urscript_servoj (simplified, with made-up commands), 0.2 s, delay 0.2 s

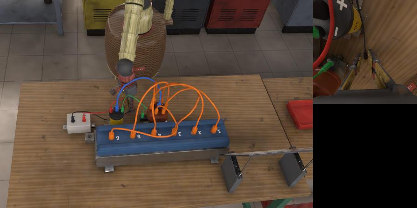R joints 17 -17 96 50 10 49 -139, 538 -117 858, 7 12 -99, -90 -42 -11, 20. Torso joints 222. Base. Camera 1589 -351 2262, -59 21 -78, 20 97 11
servoj([0.2993, -0.2906, 1.6770, 0.8785, 0.1782, 0.8493, -2.4242])
rq_move(216)
set_torso([0.222])
set_base([0.000, 0.000, 0.0000])

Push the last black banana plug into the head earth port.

servoj([0.2991, -0.2759, 1.6841, 0.8741, 0.1774, 0.8266, -2.4355])
set_base([0.000, 0.000, 0.0001])
